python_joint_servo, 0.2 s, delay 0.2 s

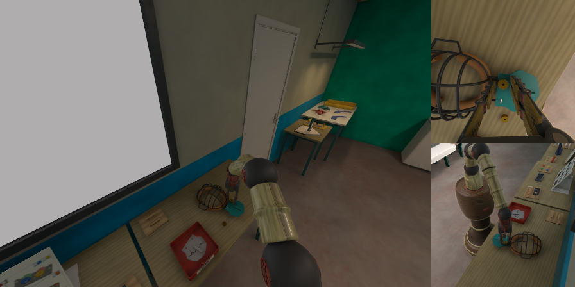R joints 9 31 29 74 0 45 -153, 686 -101 912, 0 0 -100, -59 -81 0, 38. Torso joints 255. Base. Camera 68 169 1770, 83 -21 -52, -24 -97 0
arm.servo_j([0.153, 0.549, 0.502, 1.290, -0.004, 0.792, -2.666])
arm.gripper.move(0.038)
torso.move(0.255)
base.move(0.000, 0.000, 0.000)

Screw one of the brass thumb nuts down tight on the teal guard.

arm.servo_j([0.153, 0.550, 0.504, 1.291, -0.002, 0.789, -2.872])
arm.gripper.move(0.022)
